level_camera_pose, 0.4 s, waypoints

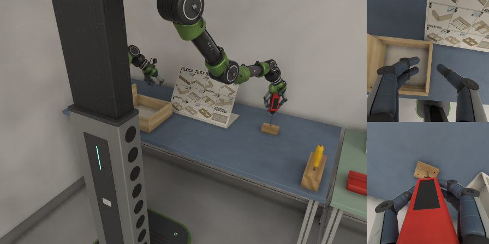R 490 734 1429, -1 100 6, -100 -1 1, 35, tips 0 -26 144, 12 26 146, -12 26 146. L -157 653 1555, 24 87 44, 87 0 -49, 34, tips 0 26 145, 12 -25 147, -12 -25 147. Base. Camera 905, 0 50 86, 100 1 0
R622684607499600506400499501035t500500500i500500500m500500500 L461663639524587544587500451034t500500500i500500500m500500500 B500500500

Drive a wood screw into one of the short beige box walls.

R622645607499600506400499501020t500540479i500466485m500466487 L461663639524586544587500451034i500501500
